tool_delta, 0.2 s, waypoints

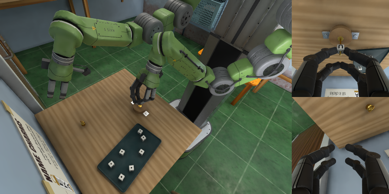R -295 441 366, -40 91 -12, 28 0 -96, 22, tips 18 -19 147, 18 19 147, -18 19 147, -18 -19 147. L 14 497 388, -30 91 -29, 70 0 -71, 9, tips 18 13 146, 18 -13 146, -18 -5 142, -18 5 142. Base. Camera 571, 7 77 63, 100 -9 0

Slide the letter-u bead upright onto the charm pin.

R500500500500500500501i500500500m500500500r500500500 L502500505500500500491t500476487i500534479m500526484r500475484 B500500500
